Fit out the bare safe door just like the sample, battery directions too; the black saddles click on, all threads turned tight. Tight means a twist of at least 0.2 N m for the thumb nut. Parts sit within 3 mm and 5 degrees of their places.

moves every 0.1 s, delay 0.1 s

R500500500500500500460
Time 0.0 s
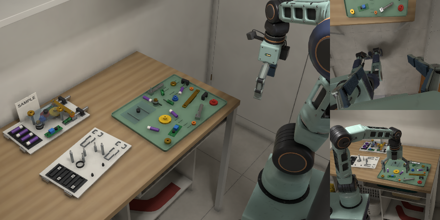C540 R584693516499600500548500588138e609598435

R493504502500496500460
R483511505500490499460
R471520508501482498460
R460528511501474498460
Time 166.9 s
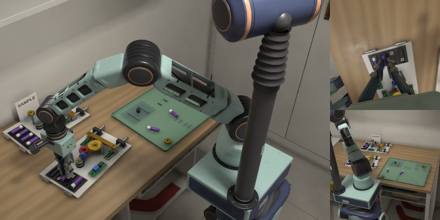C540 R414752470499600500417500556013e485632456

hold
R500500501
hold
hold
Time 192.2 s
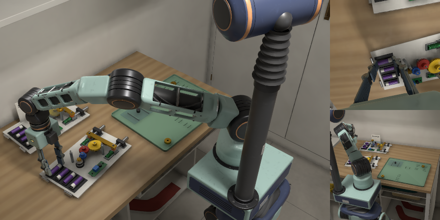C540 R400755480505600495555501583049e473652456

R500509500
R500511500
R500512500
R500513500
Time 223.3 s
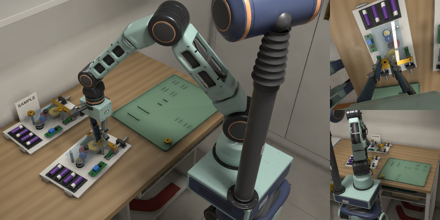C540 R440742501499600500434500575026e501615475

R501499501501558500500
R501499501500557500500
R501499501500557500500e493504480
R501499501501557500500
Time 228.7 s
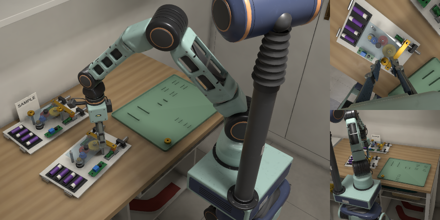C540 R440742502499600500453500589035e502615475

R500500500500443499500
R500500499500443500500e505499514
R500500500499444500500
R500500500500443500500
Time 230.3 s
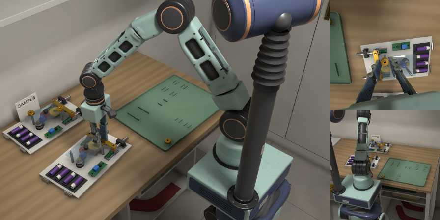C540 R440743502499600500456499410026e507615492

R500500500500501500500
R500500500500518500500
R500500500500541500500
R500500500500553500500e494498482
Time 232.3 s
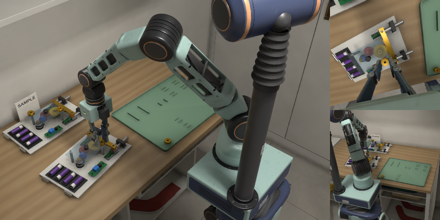C540 R440743501499600499583501555025e496618460

R501498501500556500500
R501498501500557500500
R501498501501556500500e492511479
R501498501501557500500
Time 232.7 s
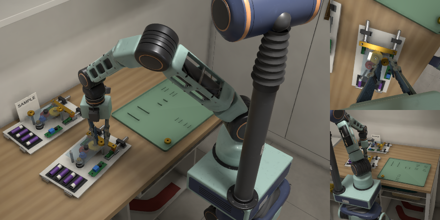C540 R440743501499600499596501473025e493622453

R501498501501558500500
R501498501501557500500
R501498501501556500500
R501498501500556500500e493516481
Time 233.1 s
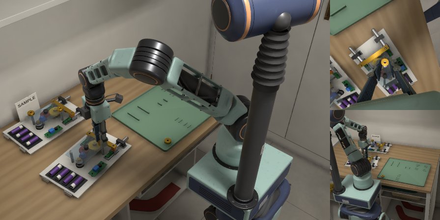C540 R440743501499600499541500409025e490628445

R501497501500556500500
R501497501501556500500
R501497501501556500500
R501497501501539500500
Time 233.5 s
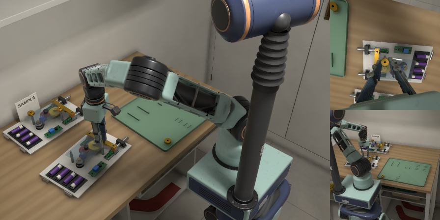C540 R440743501499600499457499410025e487635438

R501497501501516500500
hold
hold
R501500500500500500500
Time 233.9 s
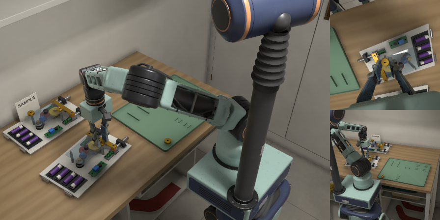C540 R440743501499600500436499423025e487636436

hold
hold
hold
R500500500500500500500
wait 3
R500500500500500500510
hold
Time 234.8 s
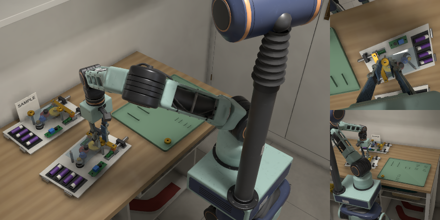C540 R440743501499600500436499424026e487636436

hold
hold
R500500500500498500500
R500499500500480499500
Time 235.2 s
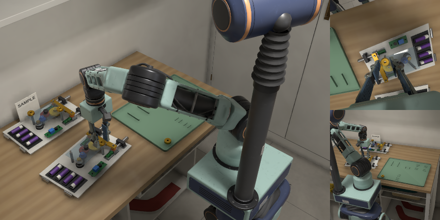C540 R440743501499600500437499423036e487636436

R501498501500457499500
R500498501500445500500
R500499500500444500500e507485515
R500500500500443499500
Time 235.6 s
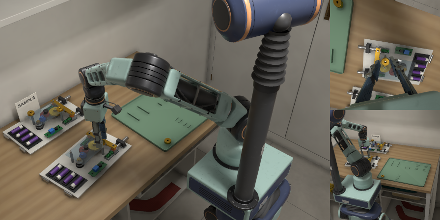C540 R440743501499600500506500400036e490629443

R500500500500443499500
R500500500500443500500
R501500500500444500500e507489516
R500500500500443499500
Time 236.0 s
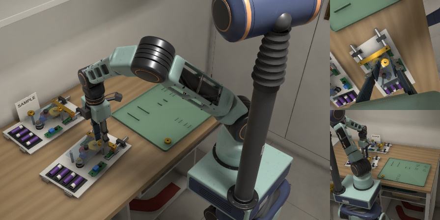C540 R441743501499600500580501439036e493624450

R500500500500442499500
R500500500499442500500
R500500500499444500500
R500500500500444500500e505493516
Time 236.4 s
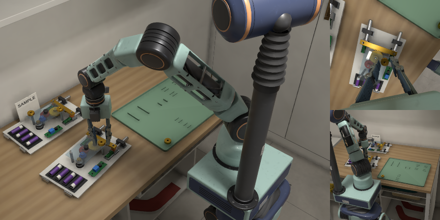C540 R441743502500600500597500522036e496619459

R500500500500443500500
R500501499500443499500
R500501501500442499500
R500500500500443500500
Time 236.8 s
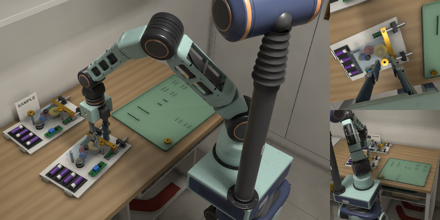C540 R440743502500600500545500589036e498617467

R500500500499444500500e506497515
R500500500500442499500
R500500499500443500500
R500500500500443500500
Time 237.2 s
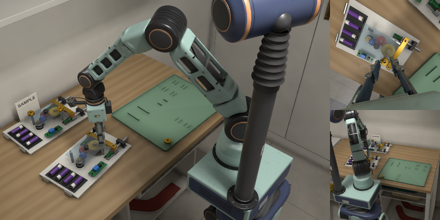C540 R440743501499600500460500592036e501615474

R500500500500444499500
R499500499500444499500
R500500500499444500500e504499514
R501500500499444500500
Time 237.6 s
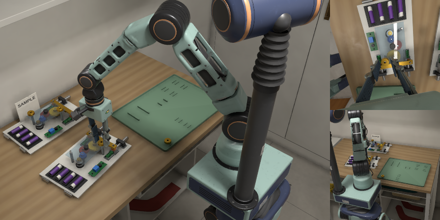C540 R440743502500600500404500529036e503615481

R500501500500444500500
R500501500500443500500
R500500500500443500500
R500500500500444500500
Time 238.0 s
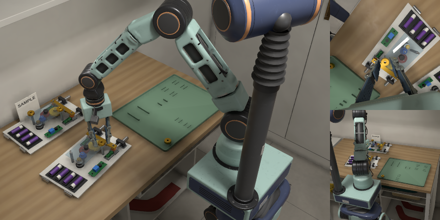C540 R440743502499600500416500446036e505615488

R500500500500445500500
R500501500500463500500
R500500500500486500500
R500500499
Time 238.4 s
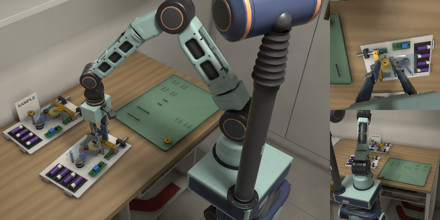C540 R441743502499600500457500410036e507616493

hold
R500500500500501500481
hold
hold
hold
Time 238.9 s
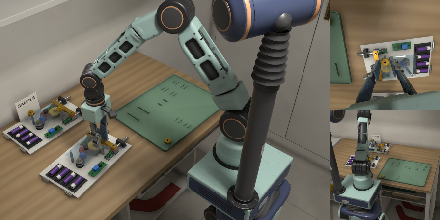C540 R440743502499600500457500410027e507616493

hold
hold
R500500500500501500500
R500500500500519500500e497499492
